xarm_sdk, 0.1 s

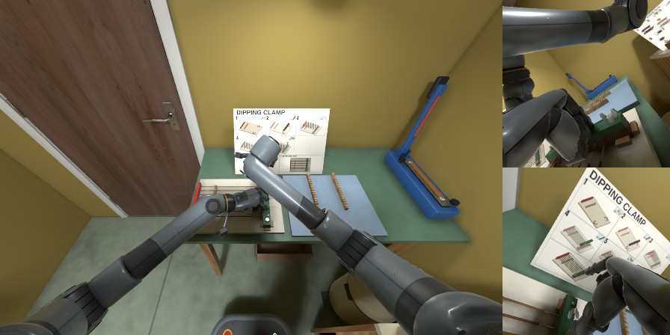R 651 -53 109, -3 -1 -100, 97 -22 -3, 71, tips 17 -13 122, 29 105 124, 6 44 75, -13 40 66. L 510 -52 52, 20 -58 -79, -26 75 -61, 0, tips 23 -44 81, 24 -50 125, 6 -44 75, -13 -40 67. Base. Head 0 46. Camera 156 0 649, 69 0 -73, 0 -100 0
right.set_servo_cartesian([650.5, -53.2, 109.2, -178.5, 1.2, 77.1])
right.set_gripper_position(626)
right.move_thumb(16.5, -12.5, 121.9)
right.move_index(29.0, 105.4, 123.7)
right.move_middle(5.6, 44.0, 75.2)
right.move_ring(-13.1, 40.2, 66.4)
left.set_servo_cartesian([509.9, -51.5, 52.5, -142.3, -0.3, -161.0])
left.set_gripper_position(0)
left.move_thumb(23.2, -43.8, 80.7)
left.move_index(23.7, -49.7, 124.6)
left.move_middle(5.6, -43.8, 75.0)
left.move_ring(-13.1, -40.1, 66.7)
base.move(0.0, 0.0, 0.0)
head.move(0.0, 45.7)

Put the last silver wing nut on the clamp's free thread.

right.set_servo_cartesian([649.5, -54.1, 108.6, -179.0, 1.1, 83.5])
right.set_gripper_position(518)
right.move_thumb(16.5, 0.5, 123.9)
right.move_index(28.0, 99.4, 125.7)
right.move_middle(5.6, 43.7, 75.7)
right.move_ring(-13.2, 40.2, 66.5)
left.set_servo_cartesian([510.2, -51.8, 51.9, -142.3, -0.3, -161.0])
left.move_thumb(23.5, -43.9, 80.4)
left.move_index(23.7, -53.3, 125.5)
left.move_middle(5.6, -44.0, 75.0)
left.move_ring(-13.1, -40.1, 66.6)
